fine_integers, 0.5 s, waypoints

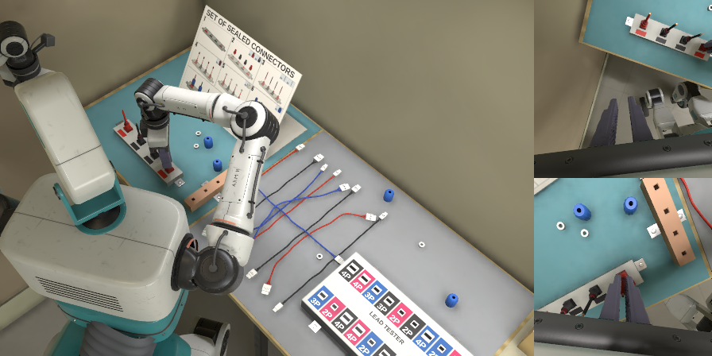R 424 42 57, 0 0 -100, -94 -34 0, 9. L 371 315 208, 0 0 -100, -10 -100 0, 20. Base. Camera -412 -464 1278, 57 15 -81, 26 -97 0
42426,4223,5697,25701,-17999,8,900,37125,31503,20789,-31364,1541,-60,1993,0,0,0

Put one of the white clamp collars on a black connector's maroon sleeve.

42420,4219,6234,25714,-18021,12,3100,37138,31499,20791,-31368,1513,77,1993,-1,-3,1
